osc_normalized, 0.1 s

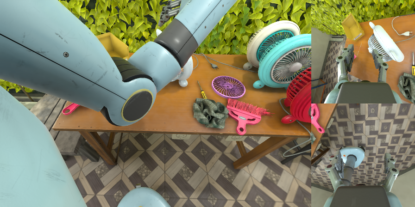R 516 -241 236, 0 0 -100, 0 -100 0, 104. L 503 390 327, 7 77 -63, 72 -48 -50, 52. Camera 124 56 515, 43 46 -77, 73 -68 0

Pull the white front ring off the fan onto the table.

[0.000, 0.000, 0.000, 0.000, 0.000, 0.000, -1.00, 0.029, -0.041, -0.009, -0.058, -0.081, 0.069, 0.00]
